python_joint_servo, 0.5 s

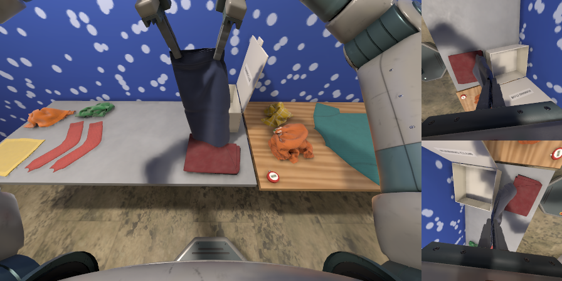R joints 107 19 -73 78 95 -94 -29, 698 -23 493, 26 26 -93, -96 0 -27, 6. L joints 118 30 -92 81 109 -84 -39, 701 121 497, 26 -26 -93, 96 0 26, 5. Torso joints 728. Base. Head 0 49. Camera 136 1 670, 66 0 -75, 0 -100 0
right.servo_j([1.862, 0.332, -1.274, 1.368, 1.658, -1.645, -0.514])
right.gripper.move(0.006)
left.servo_j([2.051, 0.530, -1.602, 1.420, 1.901, -1.465, -0.676])
left.gripper.move(0.005)
torso.move(0.728)
base.move(0.000, 0.000, 0.000)
head.move(0.001, 0.849)

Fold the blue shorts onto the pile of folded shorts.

right.servo_j([1.835, 0.403, -1.280, 1.597, 1.670, -1.616, -0.362])
right.gripper.move(0.004)
left.servo_j([2.046, 0.614, -1.600, 1.647, 1.881, -1.421, -0.540])
left.gripper.move(0.000)
